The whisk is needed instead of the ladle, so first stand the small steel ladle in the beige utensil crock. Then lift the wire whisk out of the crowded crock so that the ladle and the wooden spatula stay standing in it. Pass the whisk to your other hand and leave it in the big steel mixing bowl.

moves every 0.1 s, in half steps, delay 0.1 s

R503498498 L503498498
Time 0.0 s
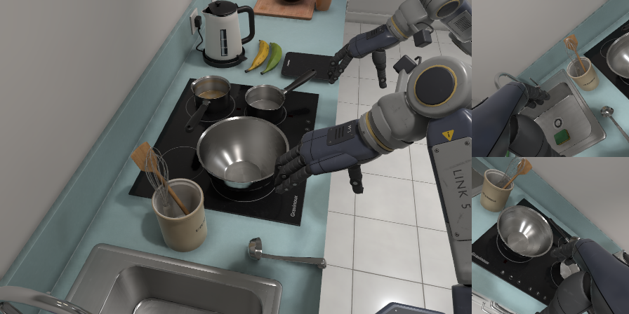C547 R569636436500600500403500523096t515488623i521606624m504606625r487607622l472604602e649626469 L531617345500600500597500477096t515512623i521394624m504394625r487393622l472396602e562602269

R503502498 L503502498
R502514499e497514499 L501514497e500516500
R501528497e497530499 L501528497e500532500
R501538497e497540499 L501540497e498542501
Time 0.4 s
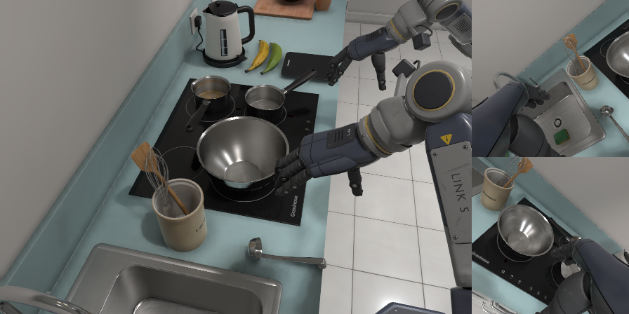C547 R570639436500600500403500523096t515488623i521606624m504606625r487607622l472604602e650628469 L531620345500600500597500477096t515512623i521394624m504394625r487393622l472396602e562604269

R501548497e500546500 L502548499e497546499
R503546498e500544500 L503546498e499544498
R503538498e497540499 L503538498e500540500
R503534498e497538499 L503536498e500540500
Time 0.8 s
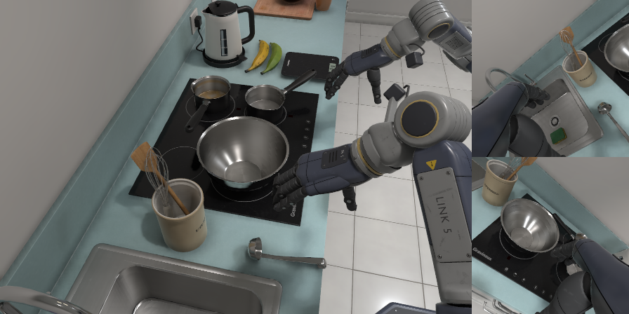C547 R569649436500600500403500523096t515488623i521606624m504606625r487607622l472604602e650637469 L531630345500600500597500477096t515512623i521394624m504394625r487393622l472396602e562613268

R502536499e497538499 L503538498e498540501
R502532499e497534499 L503532498e499536503
R501534497e497536499 L502534499e501536502
R503538498e497540499 L502538499e500540500
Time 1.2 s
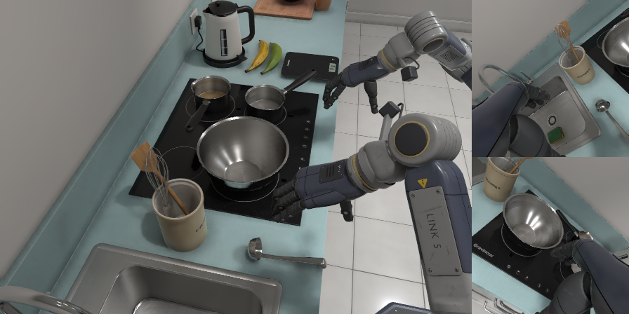C547 R569657436500600500403500523096t515488623i521606624m504606625r487607622l472604602e650646469 L531638345500600500597500477096t515512623i521394624m504394625r487393622l472396602e562621268

R503538498e497540499 L502538496e500542500
R502540499e497540499 L502540496e500544500
R501536497e497538499 L503538498e499542503
R501526497e496530500 L502526499e500532504
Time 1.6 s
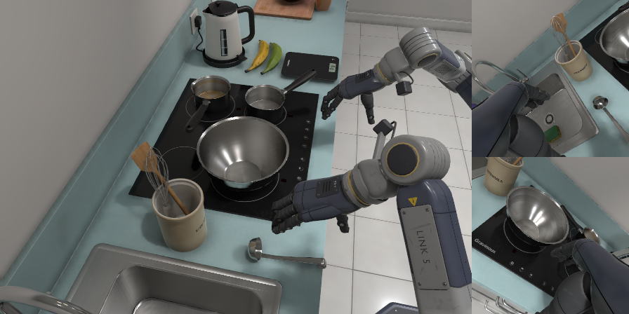C547 R570666436500600500403500523096t515488623i521606624m504606625r487607622l472604602e650655469 L531647345500600500597500477096t515512623i521394624m504394625r487393622l472396602e562631268

R503512498e496516500 L502512499e501518502
R503502498
hold
hold
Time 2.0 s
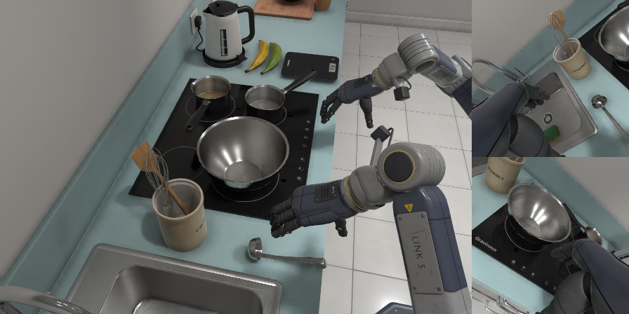C547 R570669436500600500403500523096t515488623i521606624m504606625r487607622l472604602e649659469 L531650345500600500597500477096t515512623i521394624m504394625r487393622l472396602e562635269

hold
L501500497
hold
Ri501500500r500487501l500497502
Ri502500500m501500500r500460494l502476507
Ri502500500m502500500r502439468l506444494
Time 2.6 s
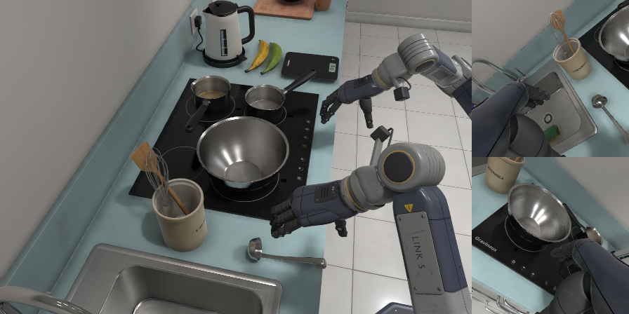C547 R569669436500600500403500523096t515488623i521606624m504606625r487603622l472604603e649659469 L531650345500600500597500477096t515512623i521394624m504394625r487393622l472396602e562635269

Rm502500500r503450451l507440465
Rr502476457l504463454
Rr501495479l501492468
Rl500501486
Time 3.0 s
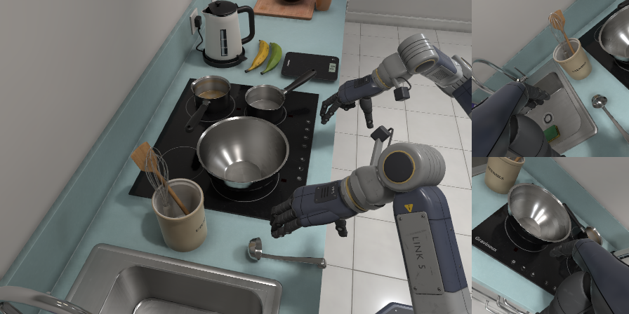C547 R570669436500600500403500523096t515488623i523606624m506606625r490540576l479538574e649659469 L531650345500600500597500477096t515512623i521394624m504394625r487393622l472396602e562635269

Rt500501501i500497501m500498500r500501495l501501494
R498500494501498502500t500505501i500492501m500495500r500501495
R495502489501494502500t500505501
R487506480503486501500t500507501i501495500m500495500
